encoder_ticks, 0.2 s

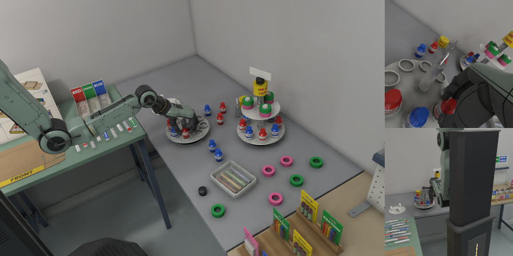R joints 16 8 92 -4 -63 7, 622 -144 84, 0 0 -100, 93 -37 0, 23, tips 20 34 148, 31 77 150, 8 75 150, -13 51 68. Torso joints 797. Base. Camera 42 -989 893, 46 63 -62, 73 -67 -14
2225,2138,3090,2004,1336,2125,23,20,34,148,31,77,150,8,75,150,-13,51,68,797,0,0,2048

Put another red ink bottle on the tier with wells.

2225,2137,3083,2004,1343,2126,9,22,52,143,30,68,147,7,65,146,-13,51,68,797,0,0,2048
